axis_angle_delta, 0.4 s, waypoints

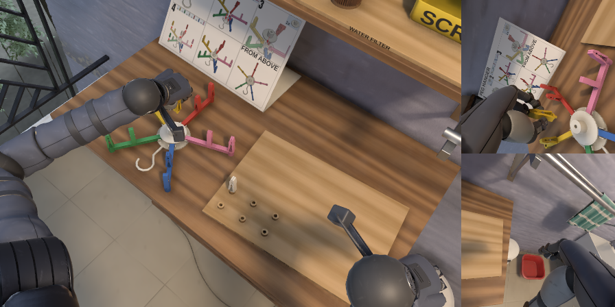R 561 29 282, 0 0 -100, 100 0 0, 96, tips 15 -12 123, 21 106 124, 4 106 125, -13 107 122, -28 104 102. L 405 637 136, -8 43 -90, -94 -34 -8, 0, tips 22 -46 122, 23 -73 127, 6 -36 72, -10 -40 66, -21 -39 60. Camera 226 -43 957, 26 49 -83, 91 -40 4

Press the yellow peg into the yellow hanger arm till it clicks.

right position: 0.0 0.1 0.0; rotation: 0.00 0.07 -1.00 0.5
left position: -1.0 4.0 0.0; rotation: 0.01 0.01 1.00 26.0; thumb: 0.0 -0.3 -0.1; index: 0.0 0.3 0.0; middle: -0.1 -0.1 0.0; ring: 0.0 0.1 0.1; little: 0.0 0.0 0.0
